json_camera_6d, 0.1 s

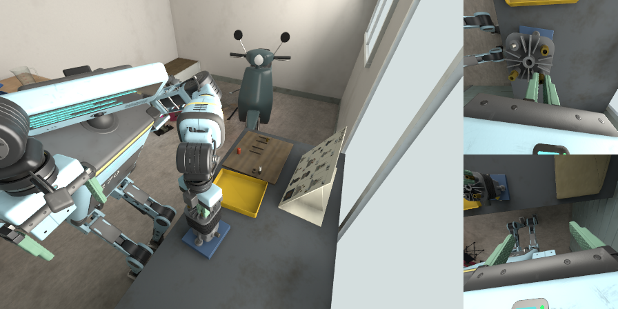R -293 126 391, 0 74 67, -33 64 -70, 110. L -82 161 603, -1 74 68, 79 42 -45, 10. Base. Camera 1484, 0 -74 -67
{"right": {"position": [-0.293, 0.126, 0.391], "rotation": [0.946, 0.222, -0.238, -0.326, 0.635, -0.700], "gripper": 0.110}, "left": {"position": [-0.082, 0.161, 0.603], "rotation": [0.612, -0.530, 0.587, 0.791, 0.419, -0.446], "gripper": 0.010}, "base": [0.000, 0.000, 0.000]}

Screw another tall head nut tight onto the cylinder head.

{"right": {"position": [-0.292, 0.126, 0.391], "rotation": [0.946, 0.222, -0.238, -0.326, 0.635, -0.700], "gripper": 0.110}, "left": {"position": [-0.082, 0.161, 0.603], "rotation": [0.672, -0.496, 0.550, 0.740, 0.459, -0.491], "gripper": 0.000}, "base": [0.000, 0.000, 0.000]}
